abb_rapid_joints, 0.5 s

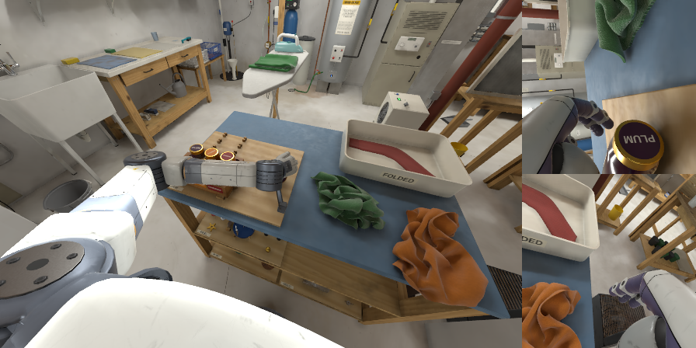R joints 100 83 -79 126 -112 93 -113, 460 -396 243, 0 0 -100, 88 -47 0, 96, tips 15 -12 123, 21 106 124, 4 106 125, -13 107 122, -28 104 102. L joints 61 39 -79 118 12 -79 19, 574 133 67, 51 50 -70, -71 71 0, 77, tips 15 -1 125, 24 -92 125, 6 -93 125, -10 -40 66, -21 -39 59. Torso joints 631. Camera 124 29 541, 63 24 -74, 36 -93 0
T_ROB_R: MoveAbsJ [99.9,83.3,-79.2,125.6,-111.7,92.6,-113.2], vmax, fine, tool0;
T_ROB_R: g_MoveTo 96.0;
T_ROB_R: Set_thumb [14.9,-12.0,123.1];
T_ROB_R: Set_index [21.1,105.7,124.2];
T_ROB_R: Set_middle [4.0,106.3,125.3];
T_ROB_R: Set_ring [-12.5,106.7,121.6];
T_ROB_R: Set_little [-28.1,104.4,102.2];
T_ROB_L: MoveAbsJ [61.3,38.9,-79.1,118.0,12.4,-79.3,18.9], vmax, fine, tool0;
T_ROB_L: g_MoveTo 76.7;
T_ROB_L: Set_thumb [14.7,-0.8,124.6];
T_ROB_L: Set_index [23.6,-92.4,125.3];
T_ROB_L: Set_middle [6.0,-92.6,125.3];
T_ROB_L: Set_ring [-9.8,-40.4,65.8];
T_ROB_L: Set_little [-21.3,-38.7,59.2];
Set_torso [630.9];

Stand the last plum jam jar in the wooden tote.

T_ROB_L: MoveAbsJ [59.0,38.7,-80.1,116.5,9.5,-77.3,19.9], vmax, fine, tool0;
T_ROB_L: g_MoveTo 75.3;
T_ROB_L: Set_thumb [14.7,-2.9,124.6];
T_ROB_L: Set_index [23.6,-90.0,125.3];
T_ROB_L: Set_middle [6.0,-90.0,125.3];
T_ROB_L: Set_ring [-9.9,-40.5,65.7];
T_ROB_L: Set_little [-20.7,-38.8,58.9];
